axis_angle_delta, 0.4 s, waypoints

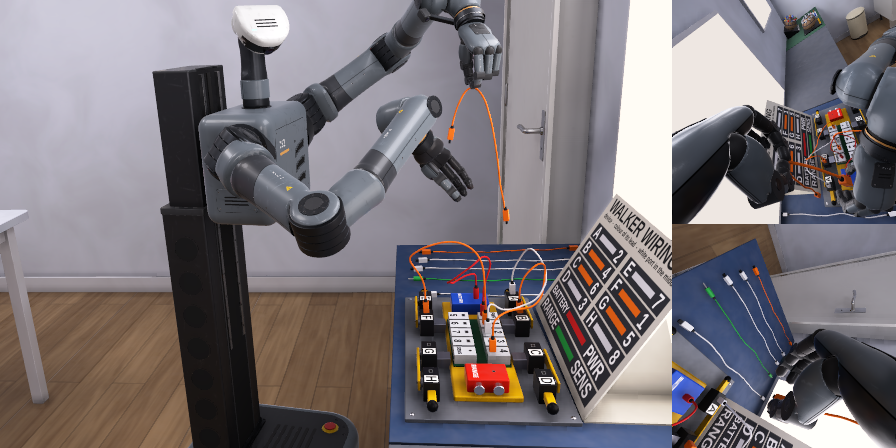R 504 -16 263, 64 -15 -75, 2 98 -18, 30, tips 17 23 123, 26 70 124, 6 70 125, -15 70 121. L 539 6 485, 1 0 -100, -52 85 0, 0, tips 17 -39 108, 24 -50 109, 6 -45 63, -14 -42 56. Base. Camera 609 -1358 623, -26 92 -30, 97 26 -5

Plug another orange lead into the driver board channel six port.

right position: 0.9 0.6 -0.2; rotation: 0.69 -0.69 0.21 0.3; gripper: 3.0; thumb: 0.0 0.0 0.0; index: 0.0 0.0 0.1; middle: 0.0 0.0 0.0; ring: 0.0 0.0 0.0
left position: -0.9 -2.3 0.0; rotation: -0.97 -0.25 -0.05 0.2; gripper: 0.0; thumb: 0.1 -1.1 -0.6; index: -0.1 1.1 -0.8; middle: 0.0 0.0 0.0; ring: 0.0 0.0 0.0
